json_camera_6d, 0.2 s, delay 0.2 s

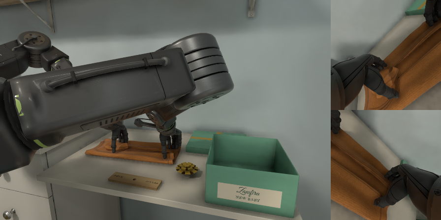R 9 146 732, 3 97 26, 30 -25 92, 61, tips 12 2 105, 18 76 105, 3 77 105, -11 76 102, -23 77 91. L -173 134 777, 3 97 26, -30 25 -92, 70, tips 13 2 104, 18 -81 105, 3 -80 105, -11 -81 103, -23 -82 89. Base. Camera 326, -2 -97 -22
{"right": {"position": [0.009, 0.146, 0.732], "rotation": [-0.953, -0.045, 0.299, 0.300, -0.254, 0.919], "gripper": 0.061, "thumb": [0.012, 0.002, 0.105], "index": [0.018, 0.076, 0.105], "middle": [0.003, 0.077, 0.105], "ring": [-0.011, 0.076, 0.102], "little": [-0.023, 0.077, 0.091]}, "left": {"position": [-0.173, 0.134, 0.777], "rotation": [0.952, 0.054, -0.300, -0.304, 0.251, -0.919], "gripper": 0.070, "thumb": [0.013, 0.002, 0.104], "index": [0.018, -0.081, 0.105], "middle": [0.003, -0.080, 0.105], "ring": [-0.011, -0.081, 0.103], "little": [-0.023, -0.082, 0.089]}, "base": [0.000, 0.000, 0.000]}

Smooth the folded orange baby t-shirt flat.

{"right": {"position": [0.009, 0.152, 0.734], "rotation": [-0.953, -0.045, 0.299, 0.300, -0.254, 0.919], "gripper": 0.061, "thumb": [0.012, 0.003, 0.105], "index": [0.018, 0.076, 0.105], "middle": [0.003, 0.077, 0.105], "ring": [-0.011, 0.076, 0.102], "little": [-0.023, 0.077, 0.091]}, "left": {"position": [-0.172, 0.144, 0.780], "rotation": [0.953, 0.053, -0.300, -0.303, 0.252, -0.919], "gripper": 0.070, "thumb": [0.012, 0.002, 0.104], "index": [0.018, -0.081, 0.105], "middle": [0.003, -0.081, 0.105], "ring": [-0.010, -0.081, 0.102], "little": [-0.023, -0.082, 0.089]}, "base": [0.000, 0.000, 0.000]}
